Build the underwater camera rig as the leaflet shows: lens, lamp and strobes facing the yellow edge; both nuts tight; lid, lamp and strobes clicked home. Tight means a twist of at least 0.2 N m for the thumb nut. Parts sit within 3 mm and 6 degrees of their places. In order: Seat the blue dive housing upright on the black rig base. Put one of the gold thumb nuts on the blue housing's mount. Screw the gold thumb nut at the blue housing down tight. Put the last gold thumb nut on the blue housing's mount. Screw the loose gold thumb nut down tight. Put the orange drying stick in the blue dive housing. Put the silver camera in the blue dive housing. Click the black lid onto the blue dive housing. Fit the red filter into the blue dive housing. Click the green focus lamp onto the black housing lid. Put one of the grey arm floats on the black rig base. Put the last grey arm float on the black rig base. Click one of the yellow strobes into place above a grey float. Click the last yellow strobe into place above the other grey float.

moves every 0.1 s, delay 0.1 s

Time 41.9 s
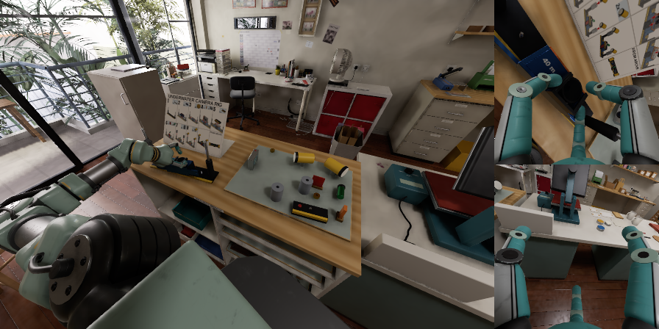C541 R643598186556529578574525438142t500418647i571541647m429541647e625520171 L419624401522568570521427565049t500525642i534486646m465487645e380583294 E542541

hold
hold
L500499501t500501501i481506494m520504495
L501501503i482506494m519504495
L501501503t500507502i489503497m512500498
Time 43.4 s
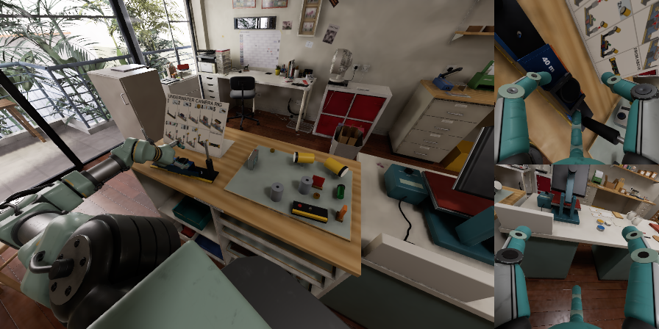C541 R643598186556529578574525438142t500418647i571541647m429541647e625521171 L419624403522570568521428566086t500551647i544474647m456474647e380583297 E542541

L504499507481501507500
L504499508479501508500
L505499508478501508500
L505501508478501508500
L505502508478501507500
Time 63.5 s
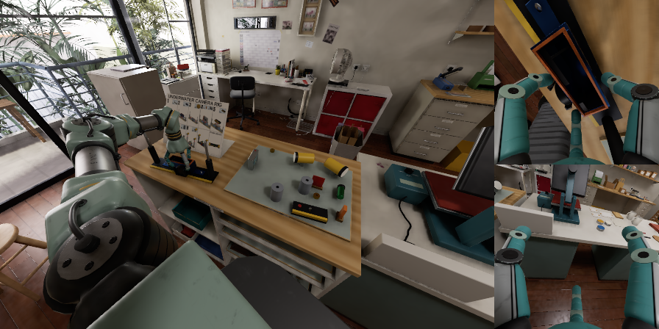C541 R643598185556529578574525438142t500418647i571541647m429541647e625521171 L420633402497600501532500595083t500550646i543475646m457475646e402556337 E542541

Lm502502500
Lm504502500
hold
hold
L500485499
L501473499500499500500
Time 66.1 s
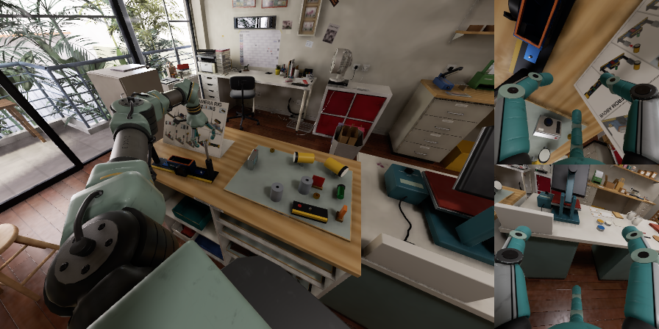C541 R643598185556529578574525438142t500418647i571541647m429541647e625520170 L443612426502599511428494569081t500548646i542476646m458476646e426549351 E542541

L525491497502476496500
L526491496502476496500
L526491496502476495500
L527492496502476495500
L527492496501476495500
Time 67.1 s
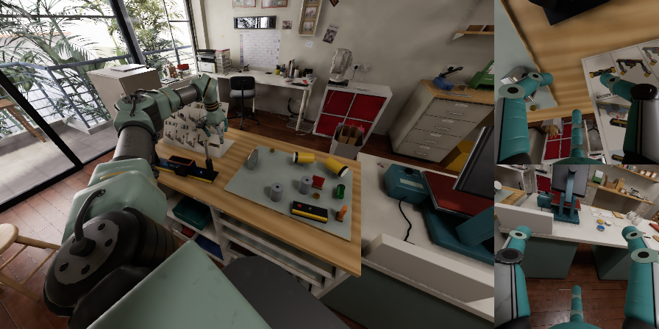C541 R643598185556529578574525438142t500418647i571541647m429541647e624520170 L465607425505598518400503509081t500548646i542476646m458476646e429548353 E542541

L519493497501483496500e509495503
L514495497501487496500
L508497498
L503498498500496499500
hold
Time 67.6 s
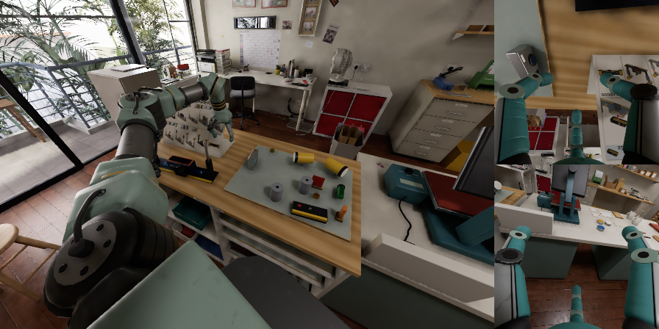C541 R643598185556529578574525438142t500418647i571541647m429541647e624520170 L472605424506598520401509486081t500548646i542476646m458476646e431547353 E542541

hold
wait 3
L499499500
hold
hold
hold
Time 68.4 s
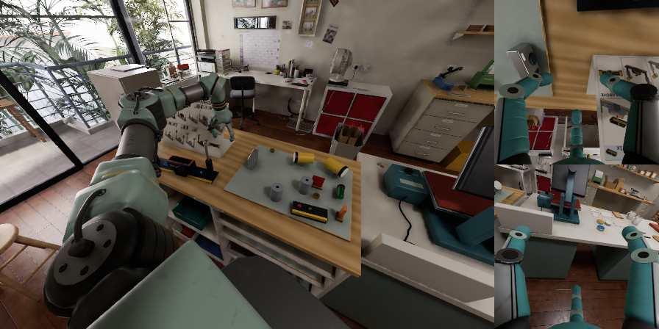C541 R643598185556529578574525438142t500418647i571541647m429541647e624520170 L472605425506598520402509485081t500548646i542476646m458476646e431547354 E542541

B501500499
B505502490
B513505473
B522508454
L502501502 B529510441
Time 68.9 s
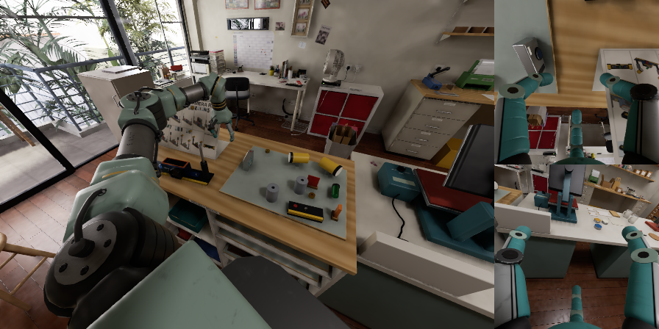C541 R644598186556529578574526438142t500418647i571541647m429541647e626521173 L473604425506598520402509485081t500548646i542476646m458476646e430547353 E542541

B532512436
B531511438
B525509448
B517506464
B507503483
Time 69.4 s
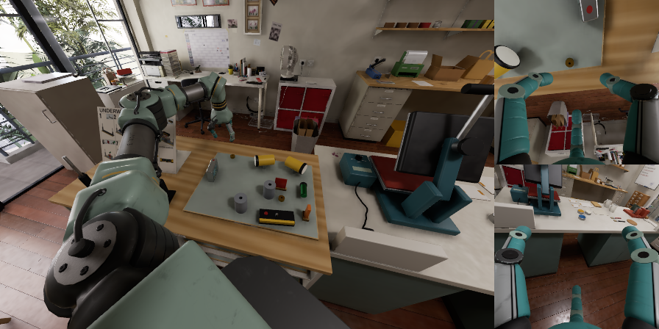C542 R643598185556530578574525437142t500418647i571541647m429541647e624520169 L472606424505598519402509485081t500548646i542476646m458476646e429547350 E542541

hold
hold
hold
hold
hold
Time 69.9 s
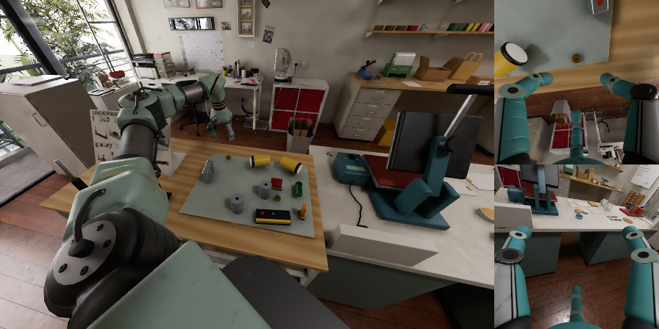C541 R643598185556529578574526438142t500418647i571541647m429541647e625520171 L473604425506598520402509485081t500548646i542476646m458476646e431547354 E542541

hold
hold
hold
E502500
E519500
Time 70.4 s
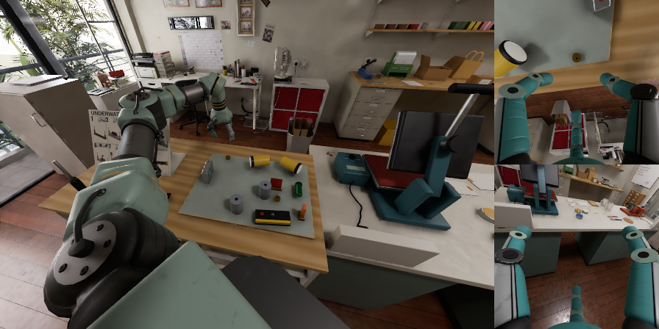C541 R643598185556529578574525438142t500418647i571541647m429541647e624520170 L472605424506598520402509485081t500548646i542476646m458476646e431547353 E542541

R500499500 E547500
E576500
E590500
E582500
E555500
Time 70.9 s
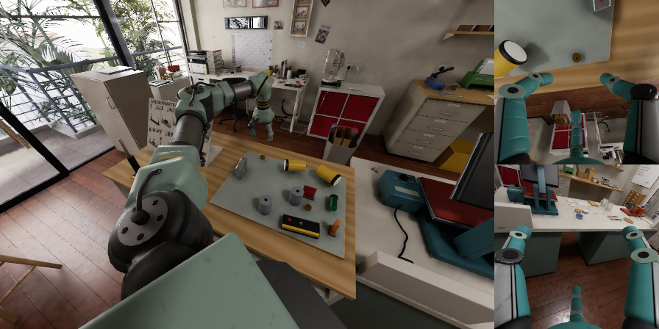C541 R625598147575529559553525419142t500418647i571541647m429541647e603520138 L529605424511598517401509513081t500548646i542476646m458476646e469547368 E558541

hold
hold
hold
L500499499
hold
hold
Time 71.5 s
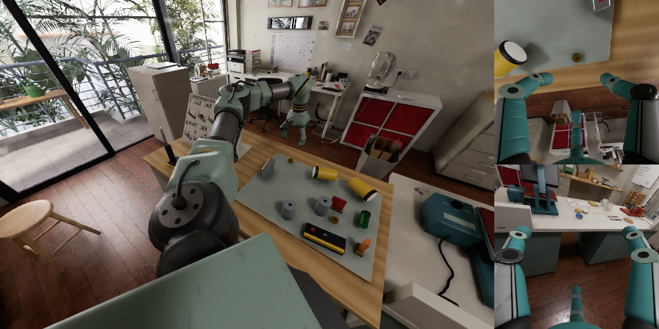C541 R612598130583529547541525412142t500418647i571541647m429541647e589520124 L557605418513598515404509527081t500548646i542476646m458476646e489547371 E566541

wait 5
L498512499t500496500i496502500m504502500
L498527499t500488500i489506500m511506500
L497545499t500488500
L498554499500500499500t500488500i490506500m510506500
L497556499t500488500i490506500m510506500
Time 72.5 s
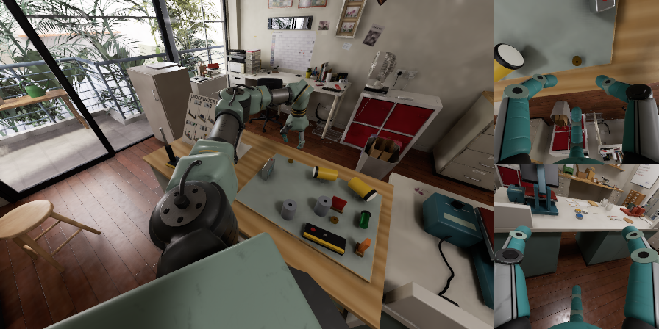C541 R612598130583529547541525412142t500418647i571541647m429541647e589520124 L557612418513598515404509527063t500539646i535480646m466480647e489550371 E566541

L497552499t500488500i490506500m510506500
L497542499t500499500i499501500m502501500
L498532499t500496499i494503498m506504498
L499519499t500499500i499501500m501500500
Lt500495499i495503499m505503499
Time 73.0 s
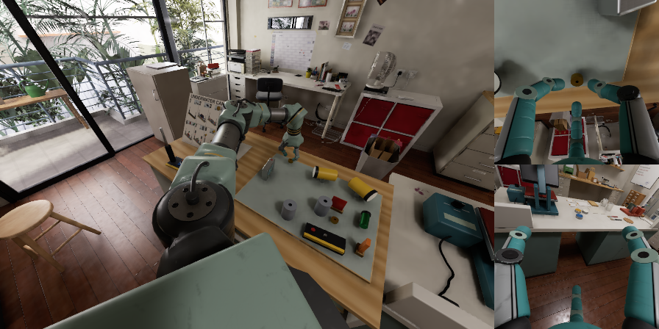C541 R612598130583529547541525412142t500418647i571541647m429541647e589520124 L556632418514598515404509527041t500528646i526485646m475486646e490559371 E566541

Lt500493498i493504498m507504498
Lt500501500i501499500m499500500
Lt500498500i498501500m502501500
Lt500502502i502499502m498499502
Lt500499500i498501500m502501500
Lt500495499i493504498m507504498
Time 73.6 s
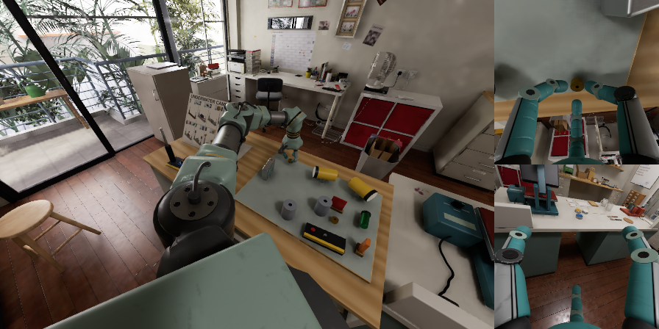C541 R612598130583529547541525412142t500418647i571541647m429541647e589520124 L556635418514598515404510527031t500523646i521488646m480488646e490560371 E566541

Lt500501500i500500501m499499500
hold
L500501500500498500500
L500506502500493500500
L501513503499491500500
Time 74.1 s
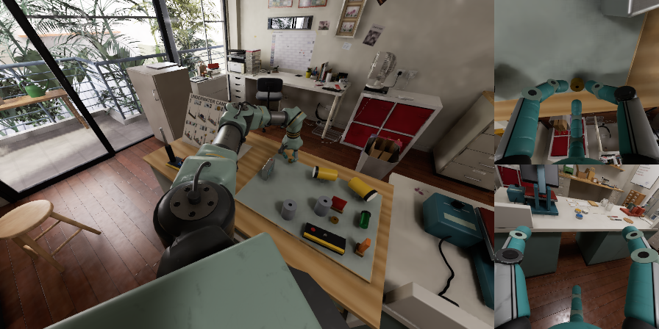C541 R612598130583529547541525412142t500418647i571541647m429541647e589520124 L556635418514598516404510526031t500524646i520488647m480488646e491560371 E566541

L502520504499492500500
L502519503500495500500
L501513502
hold
hold
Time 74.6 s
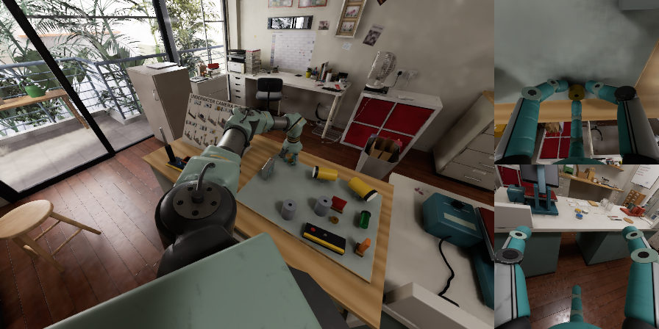C541 R612598130583529547541525412142t500418647i571541647m429541647e589520124 L557642420512598516402509518032t500524646i521488647m479488646e495564370 E566541

hold
hold
Li501500500
hold
hold
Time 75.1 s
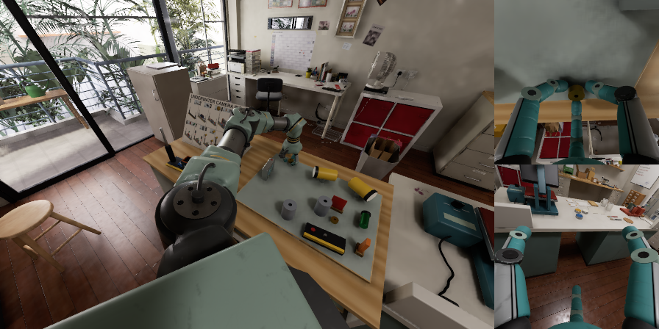C541 R612598130583529547541525412142t500418647i571541647m429541647e589520124 L557642420512598516402509518032t500524646i521488647m479488646e495564370 E566541

Lt500496501i496503500m503502501
Lt500496500
Lt500495500m504502500
Lt500494500i495503500m505503500
Lt500498500i497501499m503502499
Lt500496498i493504497m507504497
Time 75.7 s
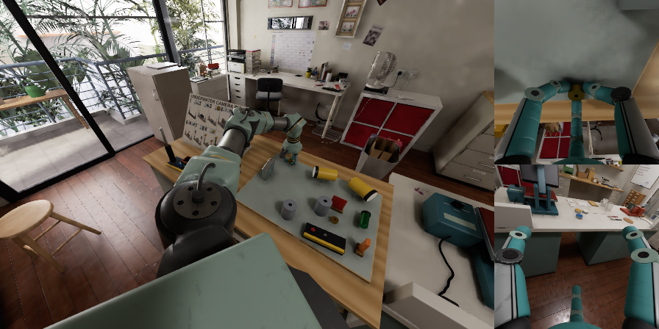C541 R612598130583529547541525412142t500418647i571541647m429541647e589520124 L557642420512598516402509518024t500519647i517490647m482489647e495564370 E566541

Lt500493496i489506494m511507494
Lt500494496i491505495m510505495
Lt500495498i493503497m507504497
hold
L499492499
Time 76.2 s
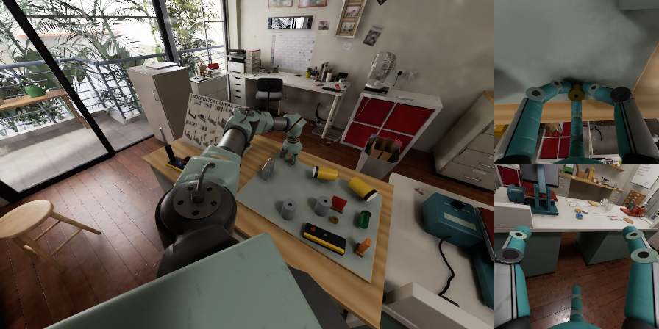C541 R612598130583529547541525412142t500418647i571541647m429541647e589520124 L557642420512598516402509518021t500519646i516491646m483490646e495564370 E566541

L499481499
L491470499
L475464499
L458464499
L444468498t500494497i492504496m509504496
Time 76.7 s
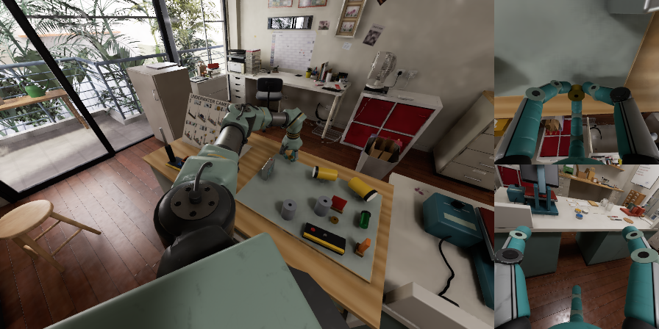C541 R612598130583529547541525412142t500418647i571541647m429541647e588520124 L554635420512598516402509518022t500519646i516491646m483490647e491560371 E566541

L436473498500499499500t500493497i490505495m510505495
L433476498
L432478498t500493497m510506495
L433479498
L432482498
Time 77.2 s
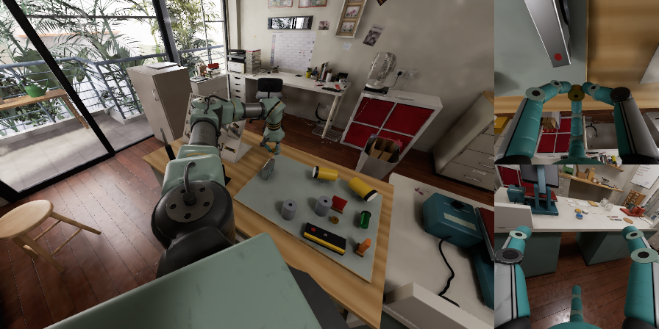C541 R612598130583529547541525412142t500418647i571541647m429541647e589520124 L530624419513598517402510517021t500518646i516491646m484490646e465556370 E566541

L431485497499499501500
L430488497
Re501501501 L430491497e451506478
L429494498
L430496498
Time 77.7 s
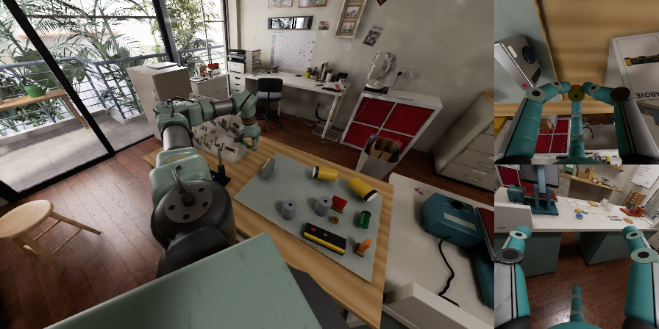C541 R612598130583529547541525412142t500418647i571541647m429541647e589520124 L502618418512598517402510516021t500518646i516491646m483491646e442556363 E566541

L429498498
L430498497500499500500t500494497i491504496m508504496
L429499497t500496498i493503497m506503497e463504471
L430499497e468504474
L430499497e470503473
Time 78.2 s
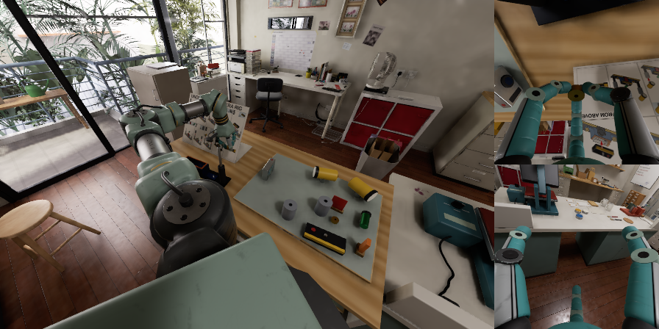C541 R612598130583529547541525412142t500418647i571541647m429541647e590520124 L474618418512598516402510515021t500519646i516491646m483490646e425558352 E566541

L430499497e474502475
L429498498500499501500
L429498498
L429499498
L430499497
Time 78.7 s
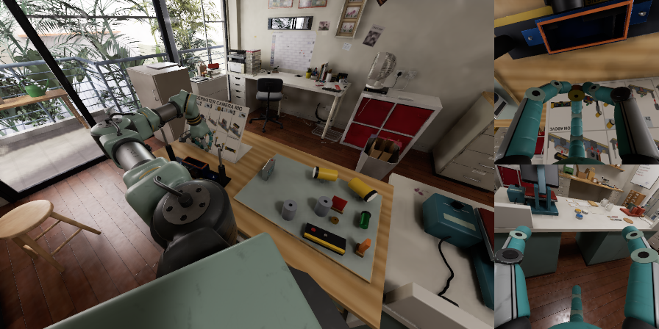C541 R612599130583529547541525412142t500418647i571541647m429541647e590521124 L446618417512598516402510515022t500519646i516491646m483490646e415559341 E566541

L430502497e489501487
L432508497501499500500
L439520498
L453533498
L469540499
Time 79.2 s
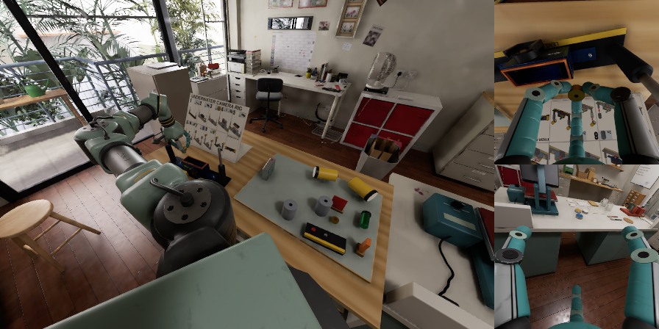C541 R613598130583529547541525412142t500418647i571541647m429541647e590521125 L418621416512598517401510514022t500519646i516491646m483490646e410559336 E566541

L483539499t500494498i492504496m508504497
L493530499t500493497i491505495m509505496
L498517499i490505495m510506496
Lt500493497
Lt500496498i493503497m506504497
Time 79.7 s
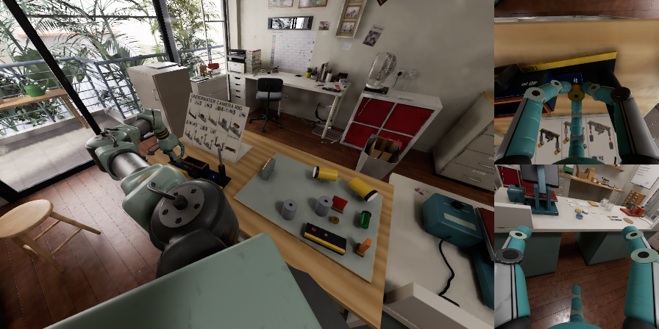C541 R613598130583529547541525412142t500418647i571541647m429541647e590520125 L410635416512598517401509514021t500518646i516491646m483490646e412566337 E566541

hold
hold
L500501499498499501500t500495498m507503497
L501503499497499502500
L502504500496499503500
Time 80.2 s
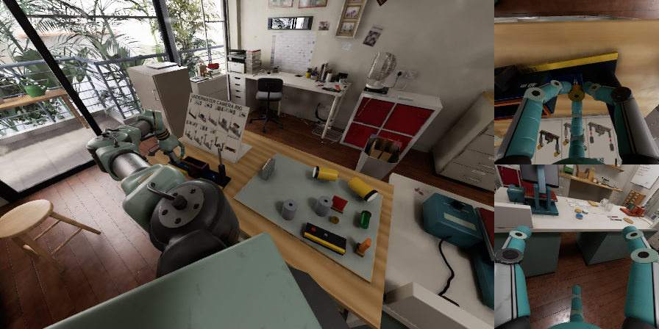C541 R613598130583529547541525412142t500418647i571541647m429541647e590520125 L410636416511598517401509513022t500519646i516491646m483491646e412567337 E566541

L501503500496500503500
L501502499
L500500499
hold
hold
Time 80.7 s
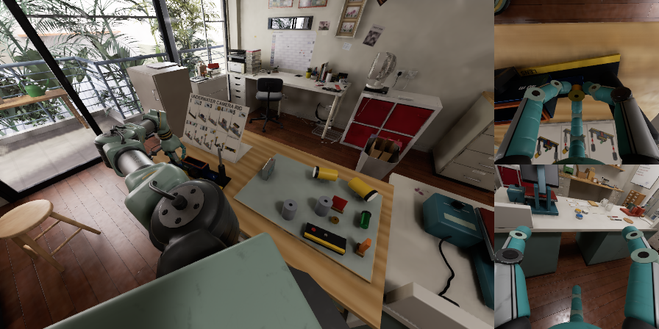C541 R612598130583529547541525412142t500418647i571541647m429541647e590520125 L410637416508599512401507513022t500519646i516491646m483491646e415566340 E566541

hold
L500501499
L500503499501499500500
L500505499
L499505498
L499503499
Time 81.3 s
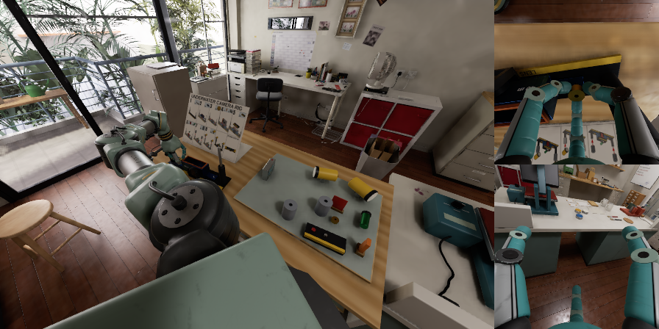C541 R613598130583529547541525412142t500418647i571541647m429541647e590520125 L410638416508599513401506512022t500519646i516491646m483491646e414567340 E566541

hold
hold
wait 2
L500499498
L499501499t500496499i496503498m505502498
Lt500499499i498501499m502501499
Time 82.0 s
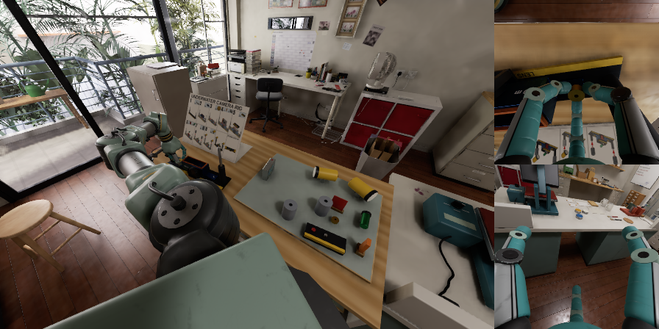C541 R613598130583529547541525412142t500418647i571541647m429541647e590520125 L410640416508599513401506512022t500519646i516491646m483491646e415567340 E566541

L499500499500500499500t500501500i501499500m500499500
L499499498501500498500t500502500i502499500m499499500
L499499498502500497500
L499499499503500497500
L499499499504501497500
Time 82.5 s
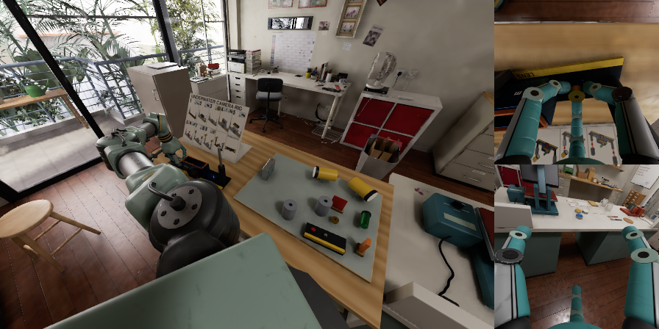C541 R612598130583529547541525412142t500418647i571541647m429541647e590520125 L410640416509599514401508512026t500521646i517490646m480489647e414568340 E566541

hold
hold
hold
hold
hold
L500491499m501501499e499500499
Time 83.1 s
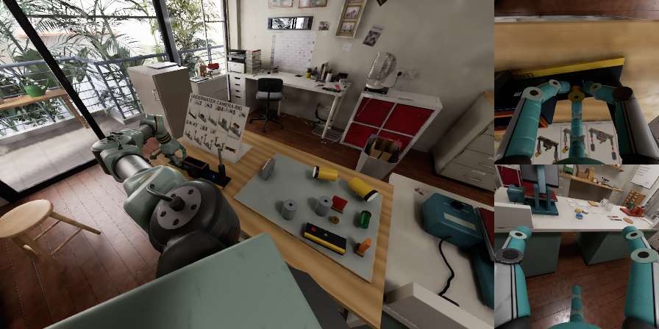C541 R613598130583529547541525412142t500418647i571541647m429541647e590520125 L410640416512598517401510513026t500521646i518490646m480489647e413569338 E566541

L500485499t500497501i497501501m504502500
L500482499499499501500t500492501i494503501m501500500
L500485499498499502500t500497499i496502498m505502498
L501490500494498504500t500496497i494503496m507504497
L501493501491497506500t500495497i493504496m510506497
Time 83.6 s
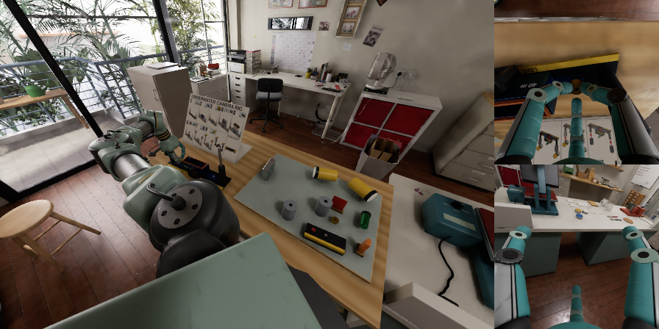C541 R613599130583529547541525412142t500418647i571541647m429541647e590521125 L410636416511598516401509512017t500516646i513492646m484491646e413568338 E566541

L501496502488496507500i493504498m508505498
L501497502489496508500t500499502i501500503m500500502
L501499501491497506500t500500502i502499503m499499503
L500499500494499504500t500499502i502499503m499499503
L499500499497499502500t500499499i498501499m502501499
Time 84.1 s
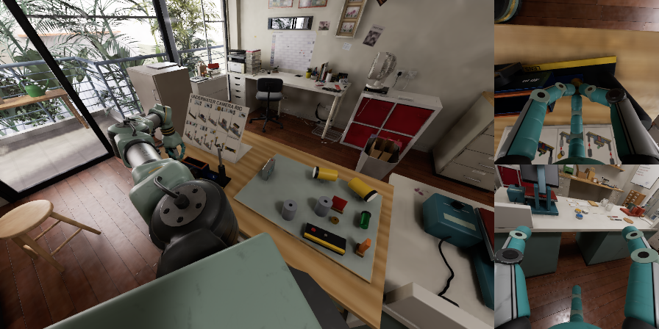C541 R612599130583529547541525412142t500418647i571541647m429541647e590521124 L410635416501600502400501507008t500513646i510494646m489494646e420563346 E566541

Lt500499500i499500500m501501500
Lt500497499i496502498m504502498
Lt500494498i493504497m507504497
Lt500500501i501500501m499500501
hold
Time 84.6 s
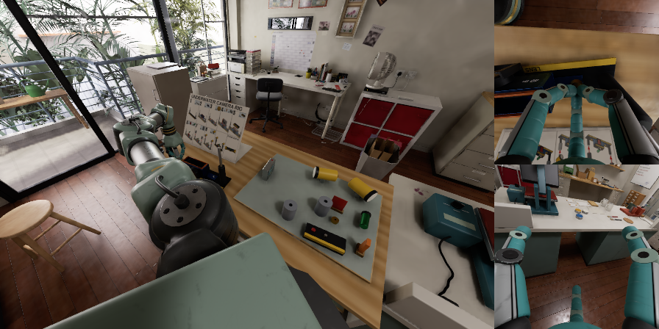C541 R613599130583529547541525412142t500418647i571541647m429541647e590521124 L410635416500600500400500506000t500508645i507496645m493496645e422563348 E566541

L500498499500488500500
L500498499500466500500
L500498499500444500500
L499499499500432500500e500506499
L499499499500427500500
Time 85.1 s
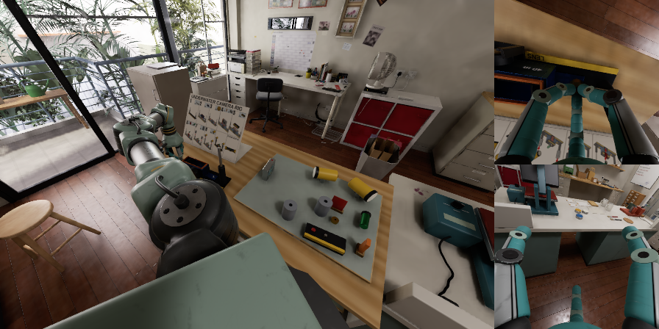C541 R613599130583529547541525412142t500418647i571541647m429541647e590521124 L410635416500600500405500468005t500511647i509495646m490495647e422563348 E566541

L499499499500426500500
L500500499500438500500
L500504499500461501500
L500506499500494500500
L500504499500529500500
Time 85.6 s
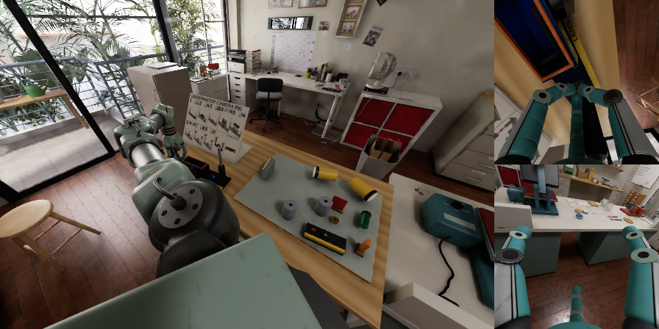C541 R613598130583529547541525412142t500418647i571541647m429541647e590521125 L410636416500600500460500408005t500511647i509495646m490495647e422565348 E566541

L500502499500555500500e500500501
L499501499499569500500
L500501499499574499500m501497501
L499501499499576499500
L500501499500564499500m501496501
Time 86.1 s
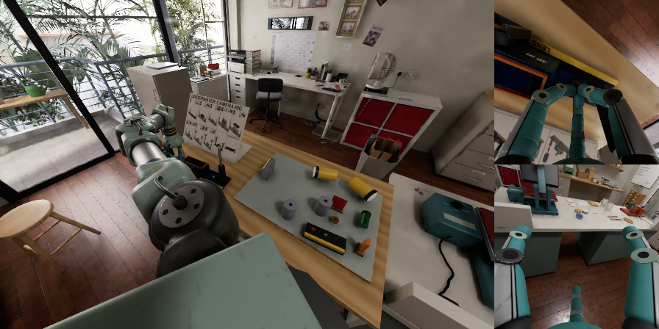C541 R612598130583529547541525412142t500418647i571541647m429541647e590520125 L410636416500600500408500461005t500511647i508494646m490497646e423564349 E566541

L500501498500542500500i502500501m501495501e498502499
Lm501494501
hold
L500501498m501493501
Li503500501
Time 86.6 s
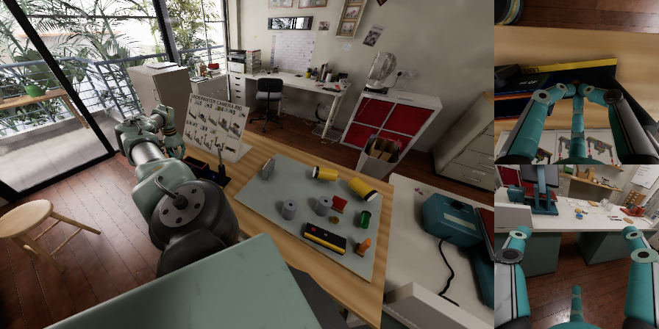C541 R613598130583529547541525412142t500418647i571541647m429541647e590521125 L410636416499600500400499507005t500511647i508495646m490497646e422564349 E566541

Li503500502m502492502
hold
L500500498m502491502
L500497498i503499502
L500496498499488500500i504499501m501491501
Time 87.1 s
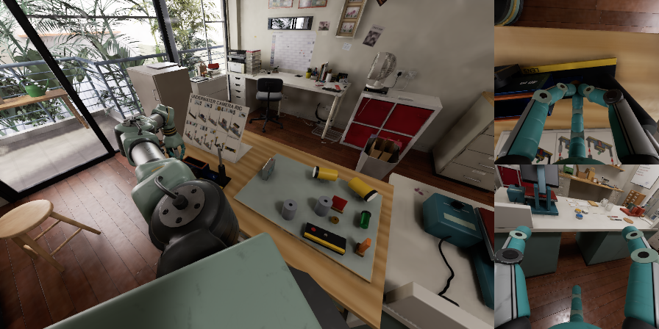C541 R613598130583529547541525412142t500418647i571541647m429541647e590521125 L410636416499600500400499507005t500511647i509495647m492495647e422564349 E566541

L500496499500466500500
L500497499500444500500i500499500m498501500
L500497499501431500500i498500499m499505499
L499498499500427500500m499506499
L499498499500426500500e501506500
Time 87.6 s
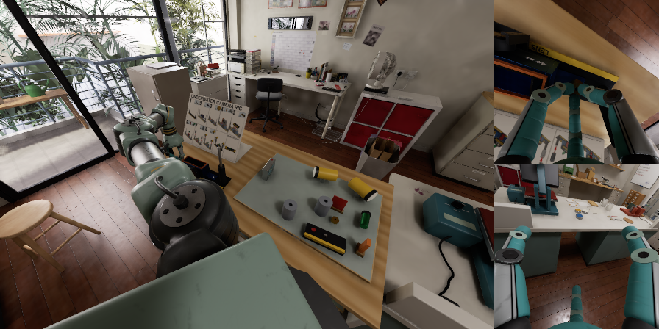C541 R612598130583529547541525412142t500418647i571541647m429541647e590520125 L410635416500600500413500450008t500511647i511494647m491491647e422563348 E566541

L499501499500438500500
L500506499500460500500
L499508499500494500500
L499506499500529500500
L499505498500555500500
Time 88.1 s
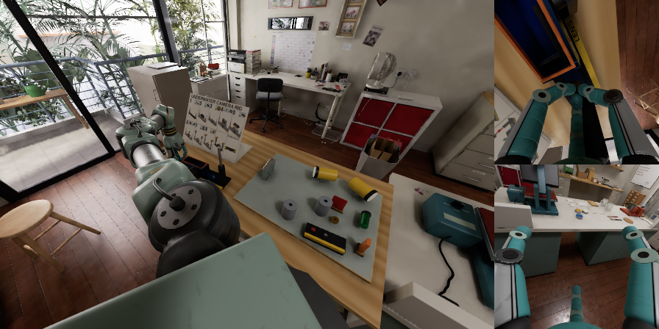C541 R612598130583529547541525412142t500418647i571541647m429541647e590520125 L410636416500600500457500410006t500511647i510495646m490495646e422565349 E566541

L499505499500569500500e499499500
L499505499499575500500m501499501e500499500
L498504499499576500500e500500500
L498502499499564500500i501499501m501498501
L499497499499541500500m501497501
